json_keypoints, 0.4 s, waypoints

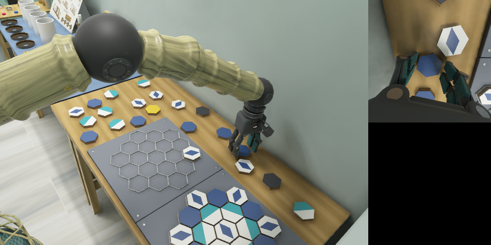R 937 -496 830, 0 0 -100, -93 37 0, 64. Base. Camera 304 -825 1488, 55 54 -64, 74 -67 6
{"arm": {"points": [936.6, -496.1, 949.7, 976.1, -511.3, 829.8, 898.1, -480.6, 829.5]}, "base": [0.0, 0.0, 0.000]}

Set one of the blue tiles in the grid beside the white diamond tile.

{"arm": {"points": [935.9, -495.5, 945.9, 974.2, -510.1, 826.1, 898.8, -480.6, 825.8]}, "base": [-0.1, 0.0, 0.000]}
